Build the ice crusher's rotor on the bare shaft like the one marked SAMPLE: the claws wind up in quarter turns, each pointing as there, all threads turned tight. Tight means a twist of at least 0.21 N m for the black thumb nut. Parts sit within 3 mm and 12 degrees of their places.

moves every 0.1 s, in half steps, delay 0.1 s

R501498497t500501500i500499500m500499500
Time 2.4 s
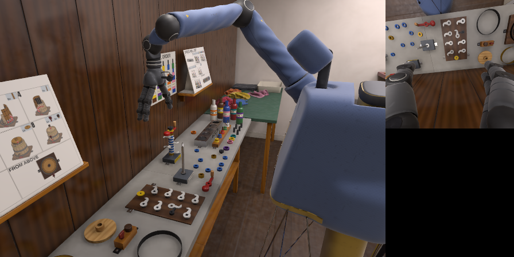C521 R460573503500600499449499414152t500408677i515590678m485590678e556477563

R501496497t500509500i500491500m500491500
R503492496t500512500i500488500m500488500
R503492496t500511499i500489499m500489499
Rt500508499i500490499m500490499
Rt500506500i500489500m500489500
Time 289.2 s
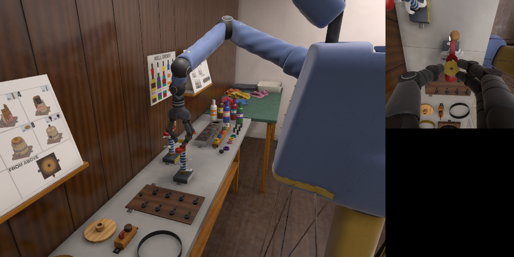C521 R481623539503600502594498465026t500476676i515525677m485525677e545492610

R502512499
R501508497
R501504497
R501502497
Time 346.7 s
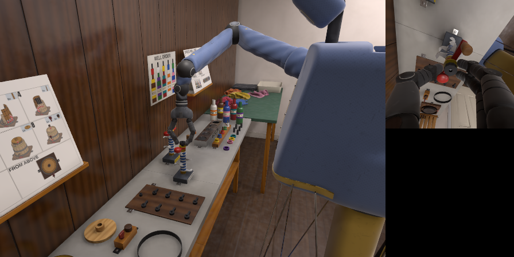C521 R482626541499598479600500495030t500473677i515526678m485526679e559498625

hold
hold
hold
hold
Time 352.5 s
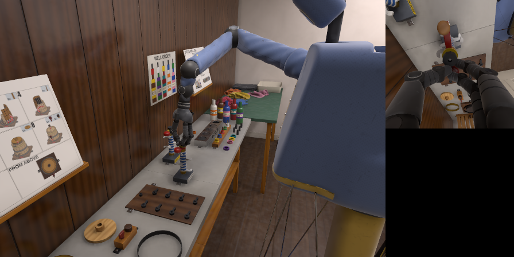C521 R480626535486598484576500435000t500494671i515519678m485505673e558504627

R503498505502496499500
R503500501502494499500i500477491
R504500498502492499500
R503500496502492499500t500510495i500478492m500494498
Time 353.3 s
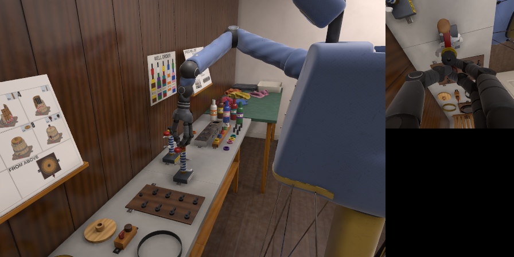C521 R480626535488598483579500439000t500492672i515516678m485507675e557503626

Ri500509500m500514502
Rt500495500i500505500m500509501
Rt500500499i500501500m500503500
Rt500501500m500499500
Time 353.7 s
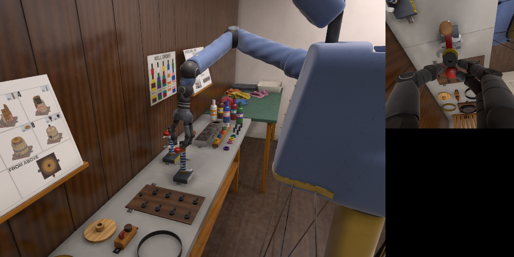C521 R480626535487598483580500440033t500471677i515527678m485526678e557504626

Ri500499500m500499500
R502498499500496500500m500499500
R509496509500480500500e512494506
R516494519502462499500
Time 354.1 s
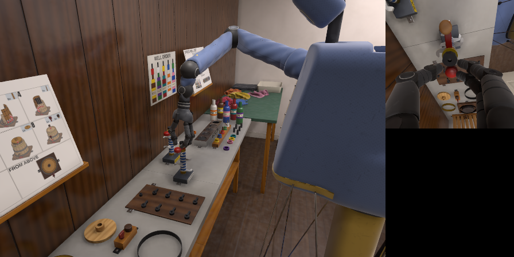C521 R480626535487598483580500441032t500472677i515526678m485526678e557503626

R514494524500452500500
R511500524499452498500
R506500517500470500500
hold
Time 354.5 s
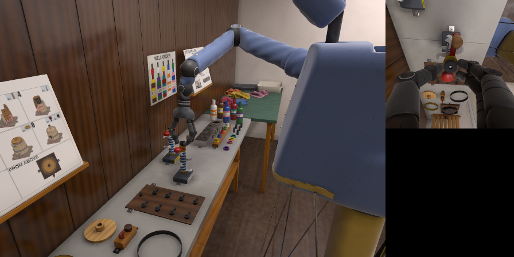C521 R483626540493598480595500468031t500472677i515526678m485526678e561501628

hold
R500498496502500499500
hold
hold
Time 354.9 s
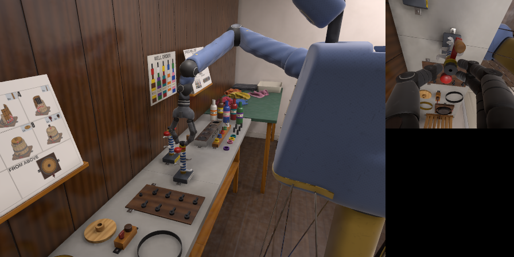C521 R483626541494598480596500472031t500472677i515526678m485526678e561501628

hold
Rt500499500i500501500m500501500
hold
R501492497502500499500t500496500i500504500m500504500
R500482496504500498500
R500474496508500498500
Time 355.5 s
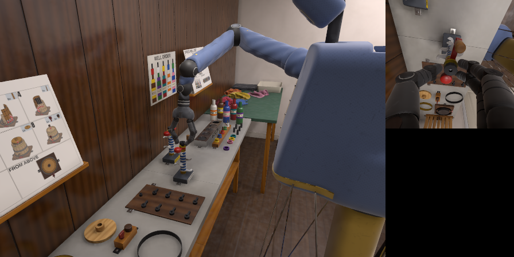C521 R483626541494598481596500472034t500471677i515528678m485528678e561501628

R500470496510500498500e490466478
R500462496508500498500t500494500i500506500m500506500
R500450496507500497500i500505500
R504432494507500497500m500504500
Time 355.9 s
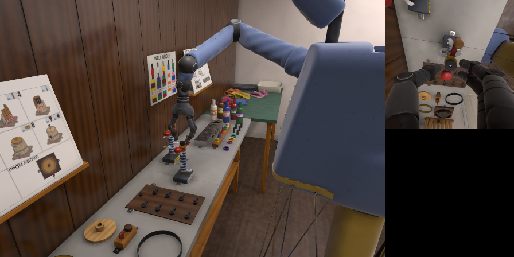C521 R483620541496599486596500472042t500467677i515531678m485531678e559494624

R509414491512500497500e505434469
R525408482514500496500e506424462
R543416469515500495500
R561434460514500496500
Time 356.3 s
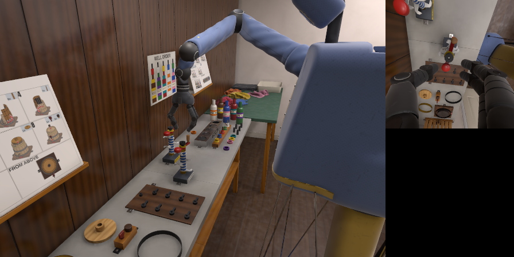C521 R485604540498600493596500472050t500463677i515535678m485535678e561481618

R571448458510500498500
R566460462505500497500e516466488
R551472472e514476493
R530484479
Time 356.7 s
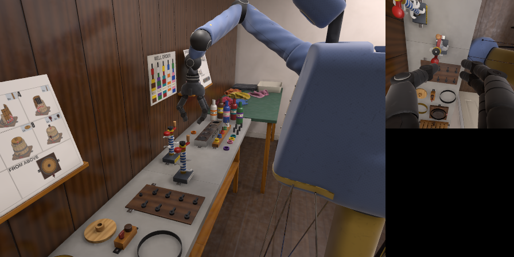C521 R498592532499600500596501472050t500463677i515535678m485535678e564470613

R515494489
hold
hold
hold
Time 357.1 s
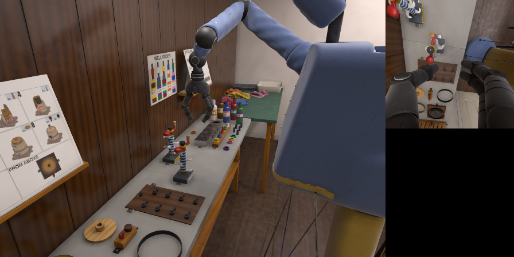C521 R502590530500600500596500472050t500463677i515535678m485535678e565468612

hold
hold
R500498496
hold
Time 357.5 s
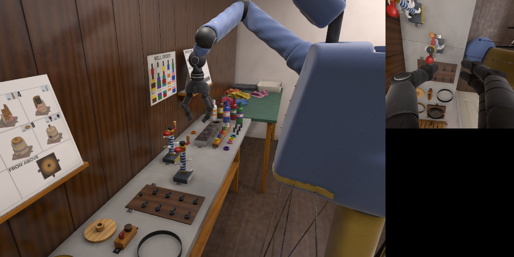C521 R502590530500600500596500472050t500463677i515535678m485535678e565468612

hold
hold
hold
hold
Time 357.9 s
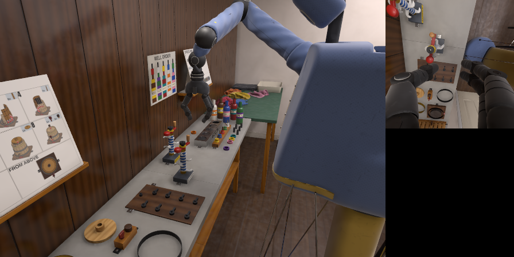C521 R502590530500600500596500472050t500463677i515535678m485535678e565468612

done
